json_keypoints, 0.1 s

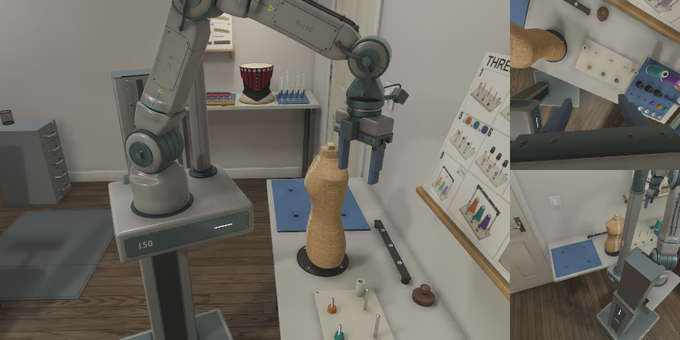R 406 355 413, 0 0 -100, 99 14 0, 74. Base. Camera 966 -104 740, -84 35 -42, 39 92 -2
{"arm": {"points": [405.5, 354.3, 533.1, 359.2, 347.9, 413.1, 451.9, 361.2, 413.2]}, "base": [0.0, 0.0, 0.000]}

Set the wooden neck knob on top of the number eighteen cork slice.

{"arm": {"points": [405.9, 358.0, 488.9, 358.6, 356.3, 369.1, 451.2, 370.4, 369.0]}, "base": [0.2, 0.0, 0.000]}
